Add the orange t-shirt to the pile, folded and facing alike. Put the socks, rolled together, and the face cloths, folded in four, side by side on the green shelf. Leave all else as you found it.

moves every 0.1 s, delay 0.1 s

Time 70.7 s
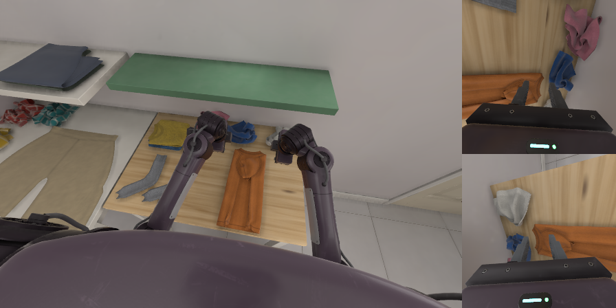C556 R549644348503591541481540410041e559626244 L494644360512591539514459590041e449626263 E510556

R500501499 L500501499
R500506500e500506503 L500506500e502506502
R500513500e500514503 L500513500e502514502
R500520499e501519501 L500520500e501519501
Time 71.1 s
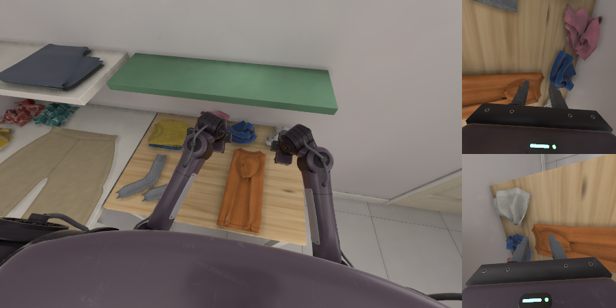C556 R549645348503591541481541410041e559626244 L494644360511591539515459590041e448626264 E510556

R500524499e504520500 L500524499e499520500
R500524499e503520500 L500524498e499520500
R500520499e501520502 L500520498e501520501
R500518499e499520502 L499518499e502520502
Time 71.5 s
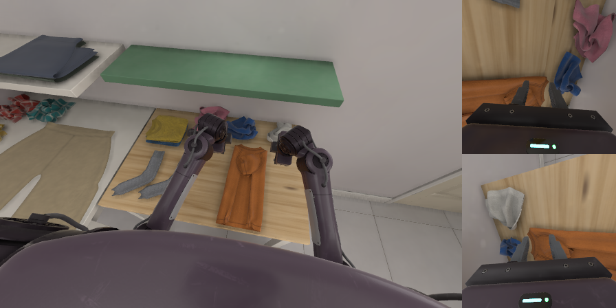C556 R549646348503591541481540410041e560626244 L494646360512591539514459590041e448626263 E510556

R500519499e500520502 L499519500e501520502
R500519499e500520502 L500519499e501520502
R500517499e498520503 L500517499e502520502
R500511499e495519504 L500512499e503519503
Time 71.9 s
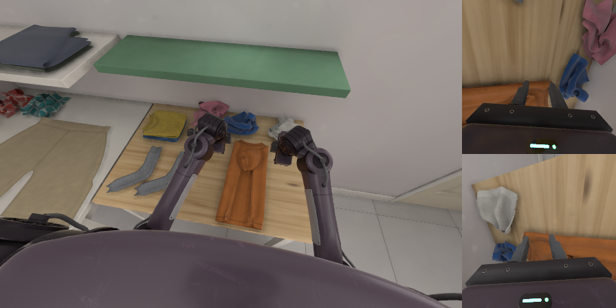C556 R549646348503591541481540410041e560626244 L494646360511591539514459590041e448626263 E510556

R500504499
hold
hold
hold
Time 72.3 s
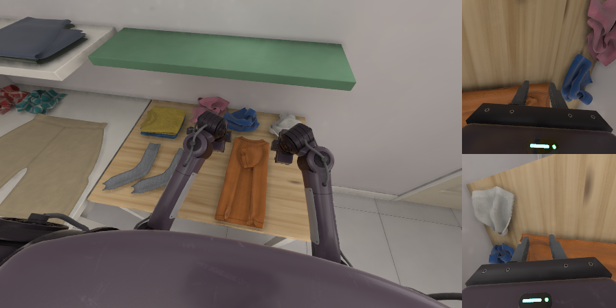C556 R549644348503591541481541411041e559626244 L494644360512591539514459590041e449626264 E510556

hold
R498503506497500501500 L505503504497500500500
R497505512495500501500 L511505509495500500500
R497507517493499502500 L515507513493501501500
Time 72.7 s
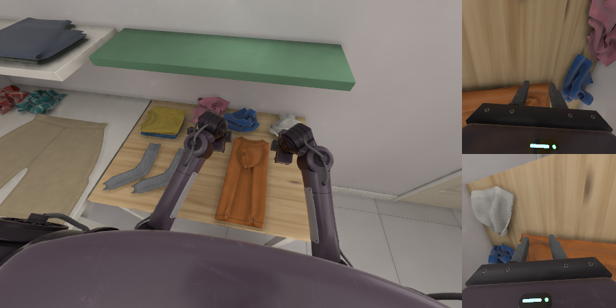C556 R548645349502592539481539410041e558626246 L495645361512592538514461591041e450626265 E510556

R497509519491499502500 L517508514491501501500
R495508519490500503500 L517508513490501501500
R495508518490500503500 L516508513489501501500
R495508517490499502500 L513508512489501501500
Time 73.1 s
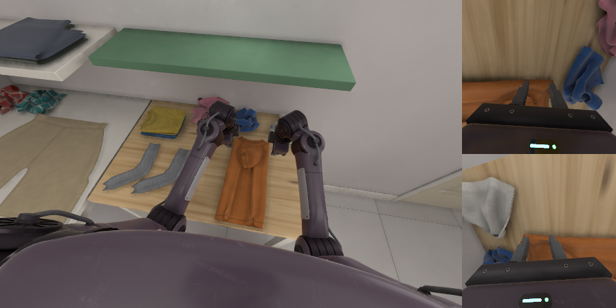C556 R547648357499596526481526405041e553621258 L502648367511596525516474595041e459622275 E510556

R496508515489499502500 L512507511489501502500
R497507513489499502500 L509507510489500502500
R497507511489499502500 L508507509489500502500
R498506509490500502500 L506506507490501502500
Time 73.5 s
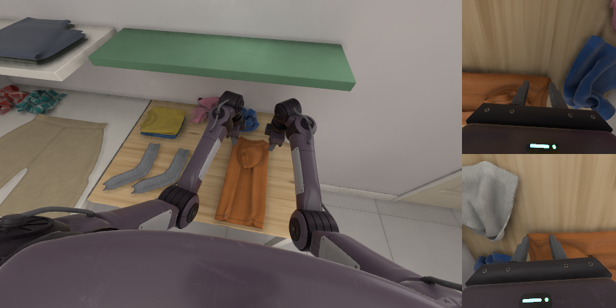C556 R545652364495599510482509402041e551614272 L507652373508599507517491598041e467614286 E510556

R497504507492500502500 L504504505491501501500
R498503505493499501500 L502503503493500501500
R499502503494499501500 L501502502495500501500
L500501501497500501500
